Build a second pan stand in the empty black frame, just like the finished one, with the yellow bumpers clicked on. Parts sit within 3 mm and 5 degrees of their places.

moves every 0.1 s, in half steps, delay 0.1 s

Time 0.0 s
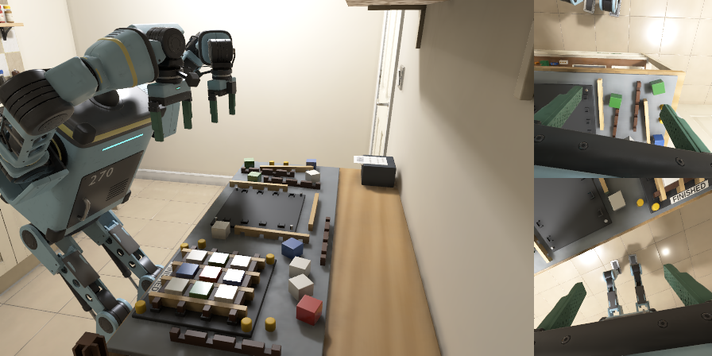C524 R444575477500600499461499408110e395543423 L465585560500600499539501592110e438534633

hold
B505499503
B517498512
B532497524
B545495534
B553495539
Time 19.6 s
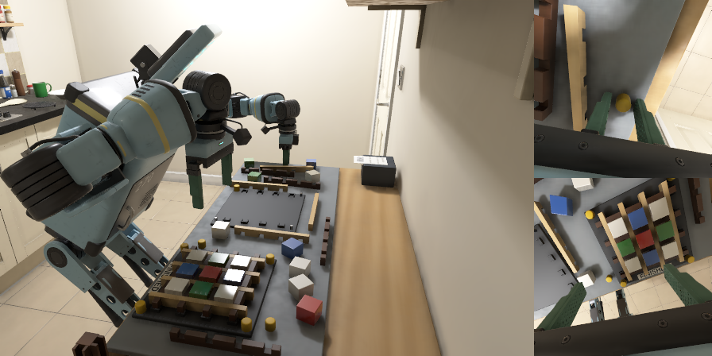C524 R475594426500600500462499407110e418565381 L521640590499600499514501599025e469594645

hold
hold
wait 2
L501484494
L502468484
L504452458e531480475
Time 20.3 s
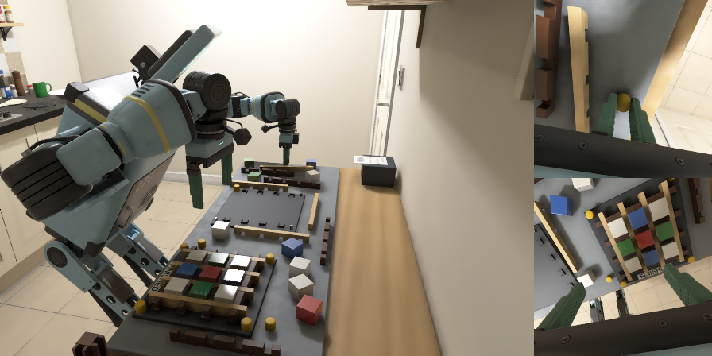C524 R475594426500600500462499407110e418565381 L521637589499600499514502599018e469594645

L507446432500502500500e547480459
L512454407e561486440
L514472391500502500500e566490427
L512486385
L513496383500504498500
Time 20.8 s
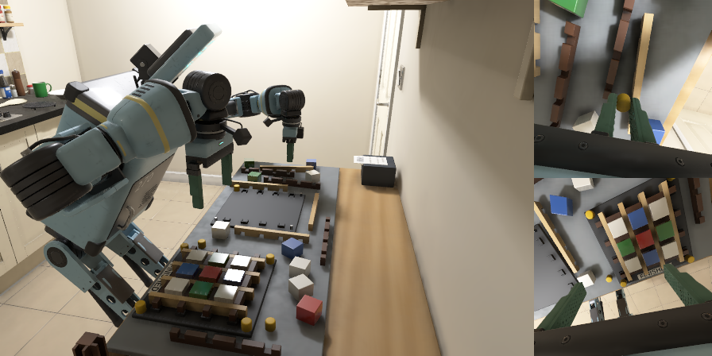C524 R475594426500600500462499407110e418565381 L524627567498600499516502599018e482590632

L515500383
L515500383500502500500
L513500383500502500500e541492398
L512502385e533490397
L511512397498502498500e524498406
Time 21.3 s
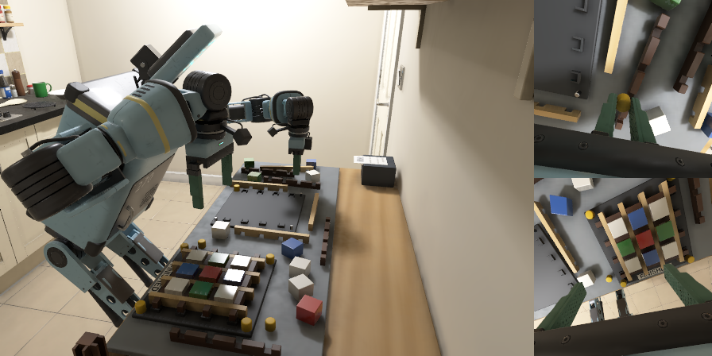C524 R475594426499600500462499407110e418565381 L528627535498600499518501598018e497589606

L511522413498504498500e514504423
L508528445
L503524472
L501516490
hold
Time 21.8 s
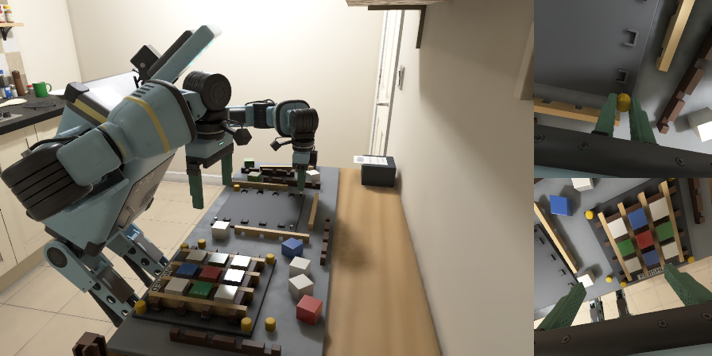C524 R475594426500600500462499407110e418565381 L530632518499600499519501598018e501590588

hold
hold
L500500502501500506500
L502502502502500516500
L504504500504500523500
L504508500504500517500
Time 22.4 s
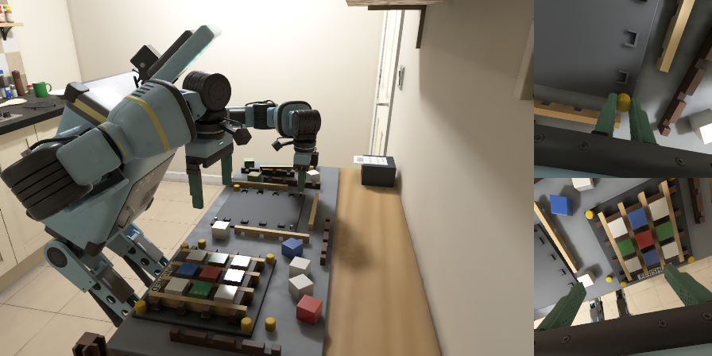C524 R474594426500600500462499407110e418565381 L530633518493600499519502598018e501590587

L502510500
L500510502
L500510502
L500510500
L500512500
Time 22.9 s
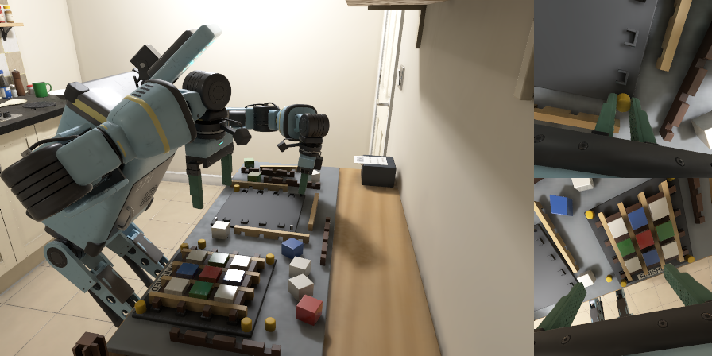C524 R474594426500600500462499407110e418565381 L530635518486599501519502598018e501592584

L500514500
L500514500
L502510500
L502512500
L502516500
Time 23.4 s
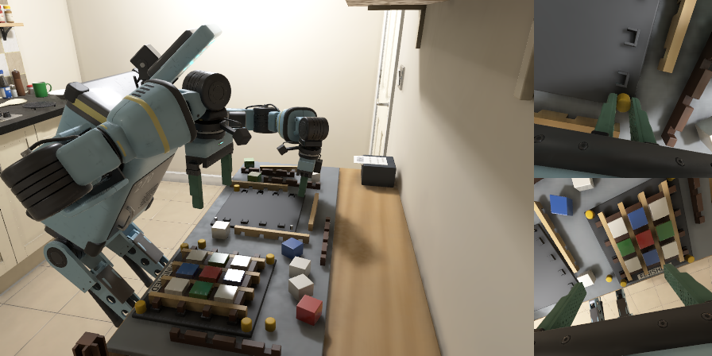C524 R474593426500600500462500407110e418565381 L530637518486599501520502598018e501593584

L502520500
L502498500
hold
hold
hold
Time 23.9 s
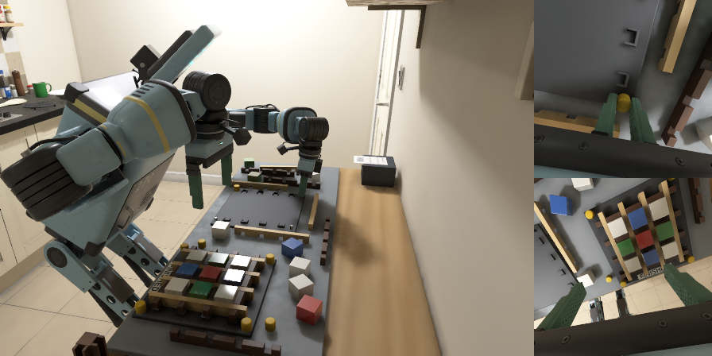C524 R475594426500600500462499407110e418566381 L530637518486599501520502598018e501593584

hold
hold
L502498500
L502496500
hold
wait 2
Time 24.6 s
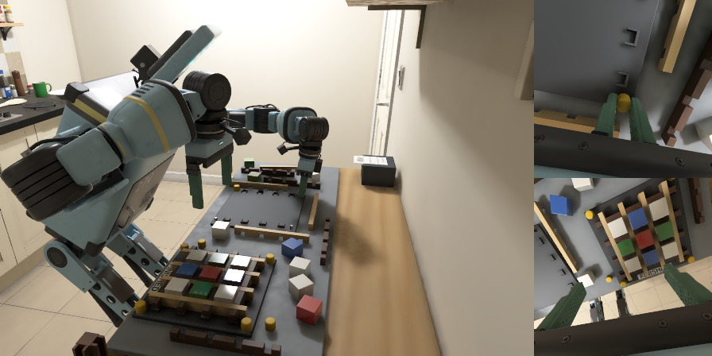C524 R474594426500600500462500407110e418565381 L530637518486599501519502598018e501593584

L502500500500500500511
hold
hold
hold
L498492498497500492500
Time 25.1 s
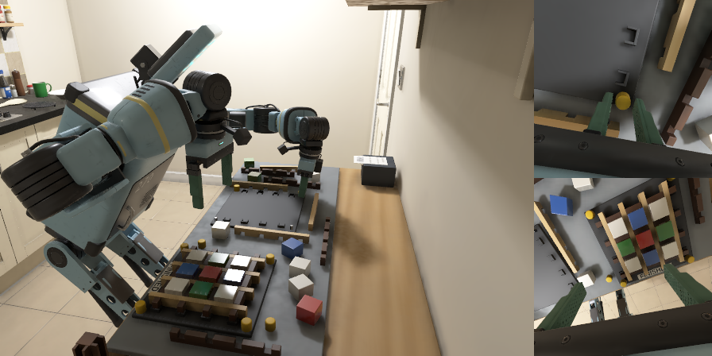C524 R475594426500600500462499407110e418565381 L530637518486599501519502598029e501593584

L498478500494500479500
L500476502494500477480
L500486500497500488500
hold
hold
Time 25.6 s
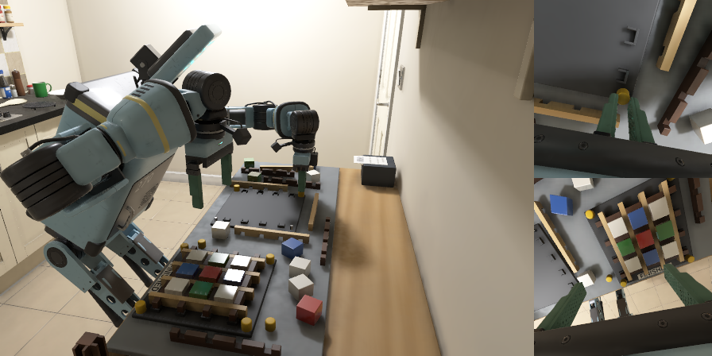C524 R474594426500600500462500407110e418565381 L530633518499600498519502598009e501591589

hold
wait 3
L500504500
L500508502
L500510502
L500512500
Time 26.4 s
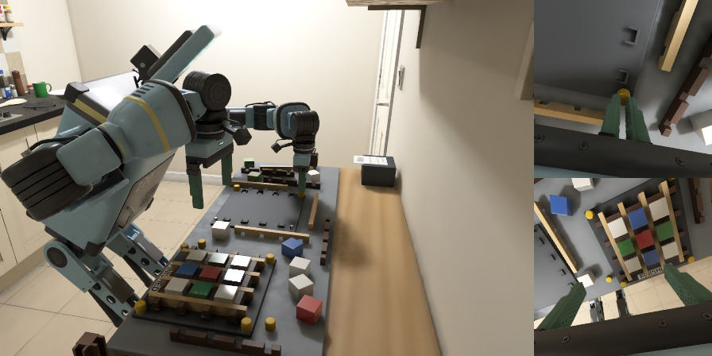C524 R474594426500600500462500407110e418565381 L530634518498600498519502598009e501592589

L500516500
L500520500
L500524500
L500528500
L500534500
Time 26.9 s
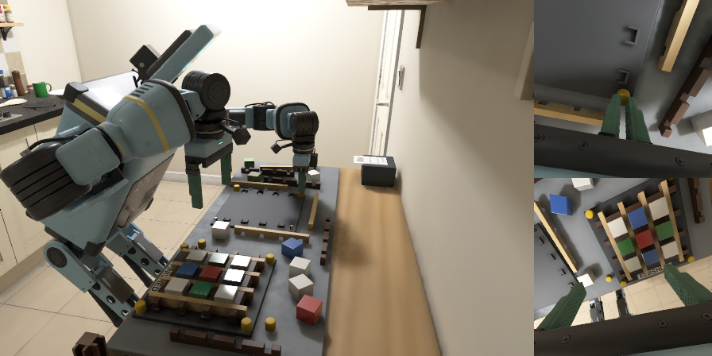C524 R474593426500600500462500407110e418565381 L530634518499600498519502598009e501592589

L500536500
L500540500
L500546500
L500548500
L502502500502500502500
hold
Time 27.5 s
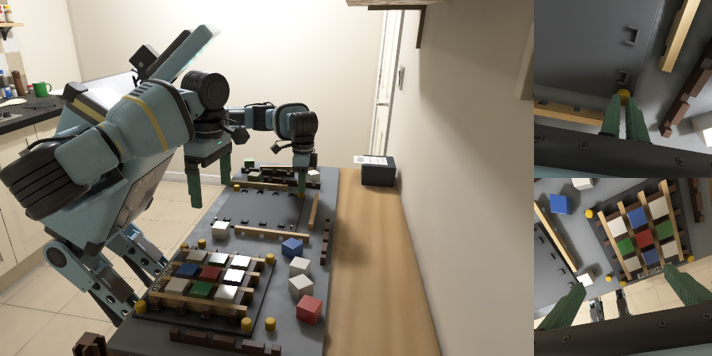C524 R474594426500600500462500407110e418566381 L530634518499600498519502598009e501592588

hold
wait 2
L500504500
L498502500
L498498502
L498496502
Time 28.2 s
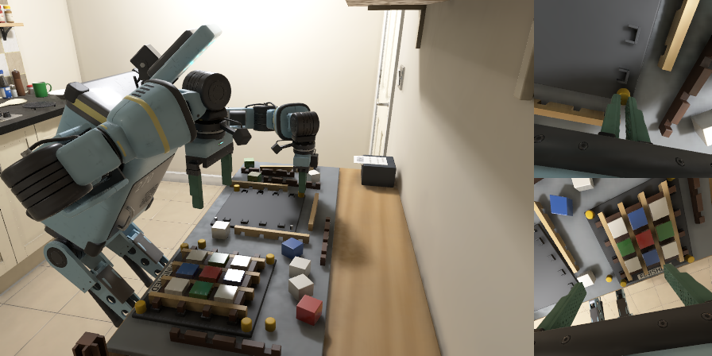C524 R474593426500600500462500407110e418565381 L531634518499600498519502598009e501592588

hold
hold
hold
R500506502500508500500 L500488502
R495512508500518500496 L497474510
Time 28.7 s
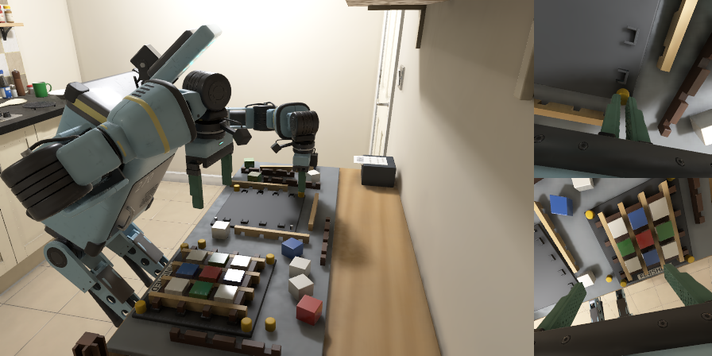C524 R474594426500600500462500407110e418565381 L530634519499600498519502598009e501592589

R490526517500536500500 L492464533
R485542529500554500472 L488462559e492474553
R480556538500562500500 L483464583e483474581
R477562542500564500460 L478468596500500502500e476476590
R475564544502564500500 L477472602e468482597
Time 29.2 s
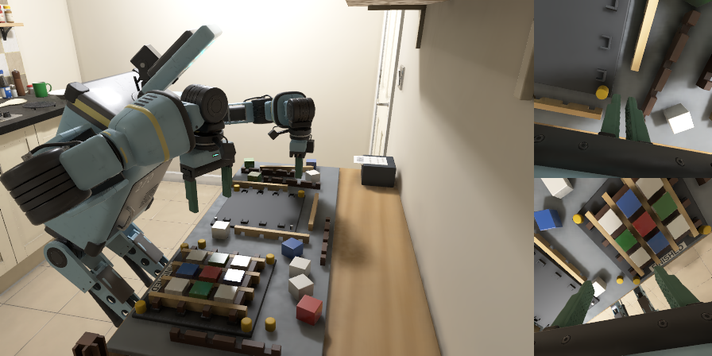C524 R471602431500600499431499428081e418567380 L528625530499600498519502598009e499587600

R475566546502564500471 L477472604e462484592
R475568544500564502500 L477472606e454474592
R477566544500564502500 L477472602e451476583
R480558540502564500500 L478476592e454488572
R480548534502560500500 L482480576e460496556
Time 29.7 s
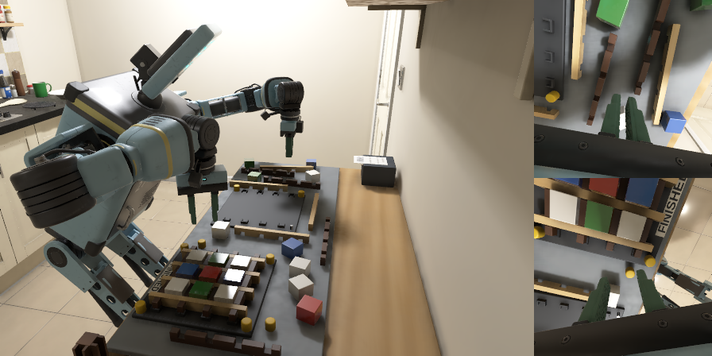C524 R465620443499600499402499479038e421569381 L521617558499600498520502598009e487582625

R488534521500546500500 L489486551
R495520512500530500500 L495492526
R498510504 L499498508
R500504500500504500500
L500500500
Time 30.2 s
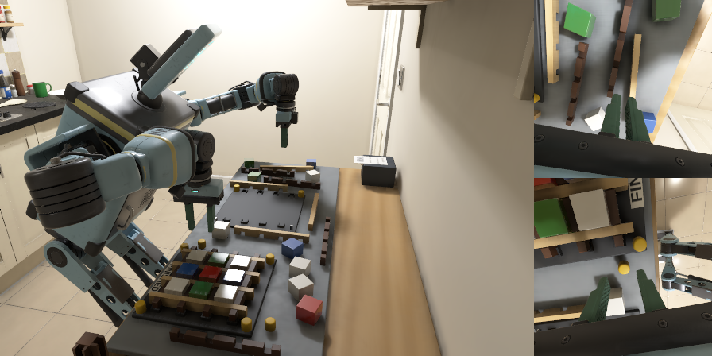C524 R462628449499600500401499515038e424570382 L518614570499600498520502598009e481581634

R500500500
hold
hold
R498516500
R496534500
R496544500
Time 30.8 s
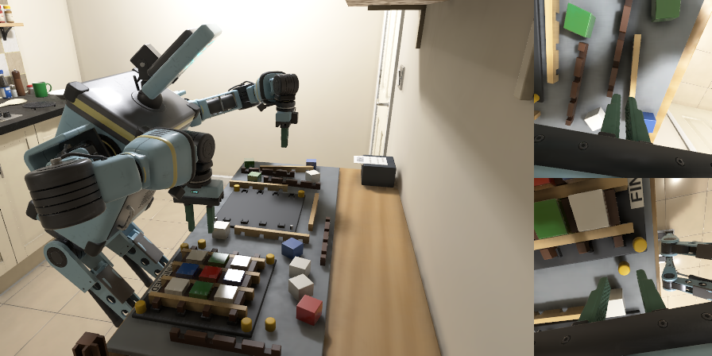C524 R462631448499600500401499515038e424572381 L518614570499600498520502598009e481581634

R498544500e504514498
R500534498
R500520500
R500508500
hold
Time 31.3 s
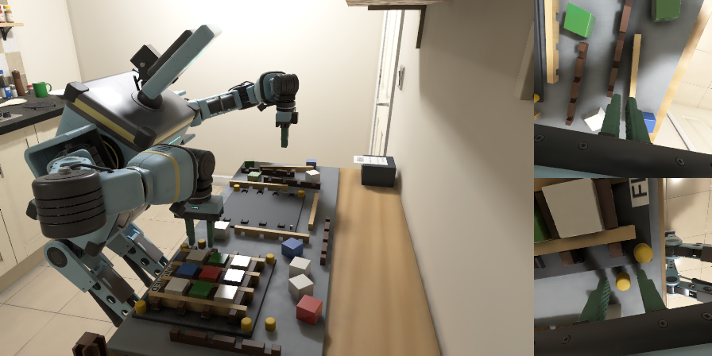C524 R461639448499600500401499515038e425575381 L518614570499600498520502598009e481581634

hold
R500500500500500500462
hold
hold
hold
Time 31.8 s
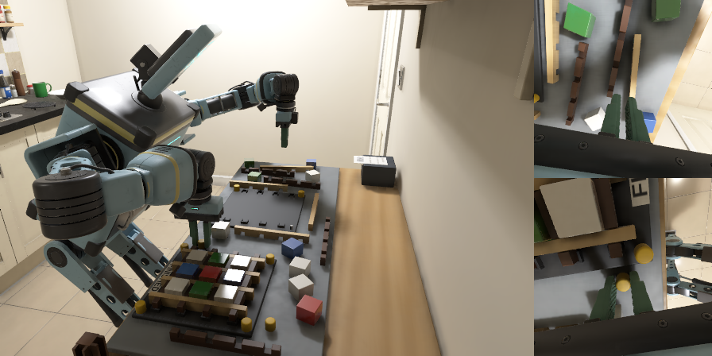C524 R461640448499600500401499515019e425575381 L518614570499600498520502598009e481581634

hold
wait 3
R500486502500494500500
R501468508500484500500
R504452521500468500500
R507446533500452500500
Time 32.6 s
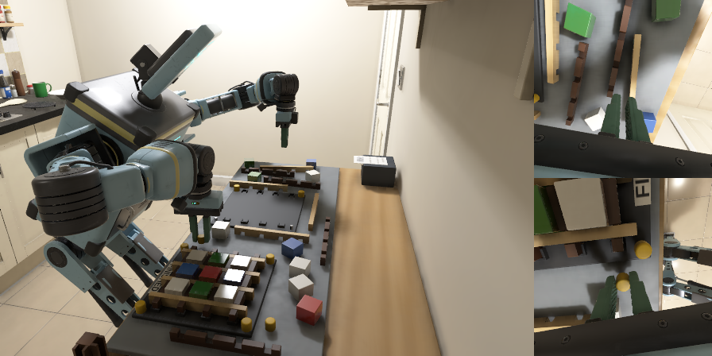C524 R461635449499600500400499507019e425574382 L518614570499600498520502598009e481581634

R509456545500442500500e539464530
R512470554500438500500
R512486558500438498500
R512496558500440498500
R512500558500440500500
